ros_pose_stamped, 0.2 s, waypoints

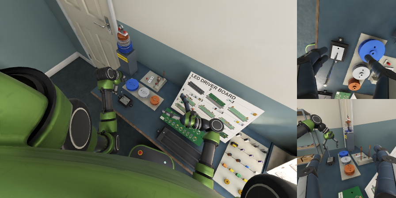R 418 -11 221, 53 85 0, 85 -53 0, 126, tips 0 -75 146, 12 74 147, -12 74 147. L 469 362 118, 0 1 -100, 99 -16 0, 91, tips 0 54 145, 12 -53 147, -12 -53 147. Camera 92 22 848, 43 15 -89, 33 -94 0
right_pose: {position: {x: 0.4179, y: -0.0113, z: 0.2207}, orientation: {x: -0.619, y: -0.343, z: -0.618, w: 0.343}}
right_gripper: {position: 0.1261}
right_thumb: {thumb_x: 0.0000, thumb_y: -0.0749, thumb_z: 0.1456}
right_index: {index_x: 0.0115, index_y: 0.0737, index_z: 0.1467}
right_middle: {middle_x: -0.0115, middle_y: 0.0737, middle_z: 0.1467}
left_pose: {position: {x: 0.4693, y: 0.3617, z: 0.1179}, orientation: {x: -0.761, y: -0.648, z: -0.006, w: 0.003}}
left_gripper: {position: 0.0905}
left_thumb: {thumb_x: 0.0000, thumb_y: 0.0544, thumb_z: 0.1454}
left_index: {index_x: 0.0115, index_y: -0.0533, index_z: 0.1465}
left_middle: {middle_x: -0.0115, middle_y: -0.0531, middle_z: 0.1471}

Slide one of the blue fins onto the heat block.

right_pose: {position: {x: 0.4178, y: -0.0115, z: 0.2208}, orientation: {x: -0.618, y: -0.343, z: -0.619, w: 0.343}}
right_thumb: {thumb_x: 0.0000, thumb_y: -0.0748, thumb_z: 0.1456}
right_index: {index_x: 0.0115, index_y: 0.0736, index_z: 0.1468}
right_middle: {middle_x: -0.0115, middle_y: 0.0736, middle_z: 0.1468}
left_pose: {position: {x: 0.5223, y: 0.3446, z: 0.1006}, orientation: {x: -0.822, y: -0.569, z: -0.005, w: 0.001}}
left_gripper: {position: 0.0920}
left_thumb: {thumb_x: 0.0000, thumb_y: 0.0548, thumb_z: 0.1456}
left_index: {index_x: 0.0115, index_y: -0.0542, index_z: 0.1467}
left_middle: {middle_x: -0.0115, middle_y: -0.0538, middle_z: 0.1470}
